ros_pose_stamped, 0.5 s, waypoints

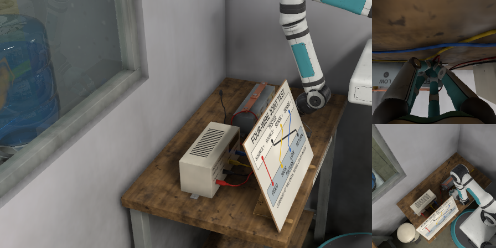R 469 -21 33, 72 -6 -69, 61 54 58, 8, tips 0 -15 146, 6 -3 150, 7 9 152, -5 7 151, -9 -5 149. Base. Camera -12 1611 1069, 38 -77 -51, -91 -42 -5
pose: {position: {x: 0.4690, y: -0.0208, z: 0.0328}, orientation: {x: 0.454, y: 0.801, z: 0.162, w: 0.356}}
gripper: {position: 0.0075}
thumb: {thumb_x: 0.0000, thumb_y: -0.0150, thumb_z: 0.1465}
index: {index_x: 0.0060, index_y: -0.0034, index_z: 0.1502}
middle: {middle_x: 0.0075, middle_y: 0.0091, middle_z: 0.1516}
ring: {ring_x: -0.0049, ring_y: 0.0069, ring_z: 0.1507}
little: {little_x: -0.0091, little_y: -0.0046, little_z: 0.1493}
base: {forward: 0.0000, left: 0.0000, turn_left: 0.000}

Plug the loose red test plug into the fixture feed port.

pose: {position: {x: 0.4515, y: -0.0264, z: 0.0421}, orientation: {x: 0.452, y: 0.804, z: 0.163, w: 0.351}}
gripper: {position: 0.0000}
thumb: {thumb_x: 0.0000, thumb_y: -0.0073, thumb_z: 0.1464}
index: {index_x: -0.0002, index_y: -0.0002, index_z: 0.1471}
middle: {middle_x: 0.0001, middle_y: 0.0002, middle_z: 0.1468}
ring: {ring_x: -0.0002, ring_y: 0.0005, ring_z: 0.1465}
little: {little_x: -0.0002, little_y: 0.0002, little_z: 0.1472}
